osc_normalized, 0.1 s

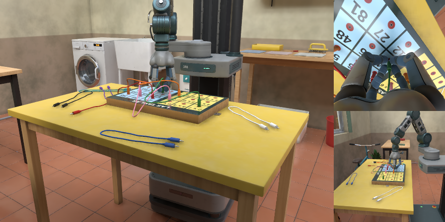R 401 -25 63, 3 2 -100, 11 99 2, 17, tips 0 -18 156, 15 0 155, 0 18 156, -18 0 156. Base. Camera 1471 548 349, -85 -44 -31, -46 89 -1

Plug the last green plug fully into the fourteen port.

[-0.002, 0.000, -0.005, 0.000, 0.000, 0.000, 1.00, 0.000, 0.021, -0.013, -0.034, 0.000, -0.021, 0.000, -0.033, -0.021, 0.035, 0.000, -0.019, 0.000, 0.000, 0.000]
